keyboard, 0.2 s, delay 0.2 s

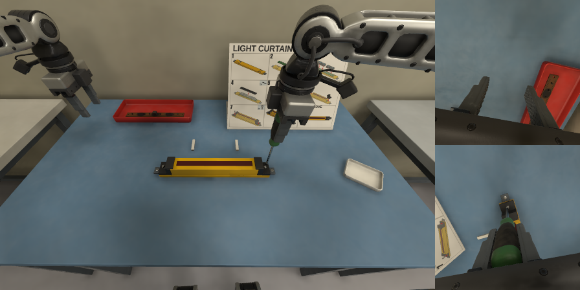R 149 287 294, 0 100 0, -8 0 -100, 29. L -399 314 436, 0 100 1, 0 -1 100, 57. Base. Head -2 49. Camera 465, 0 75 66, 100 0 0

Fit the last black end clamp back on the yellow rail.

R> r1 s1 q24 x10
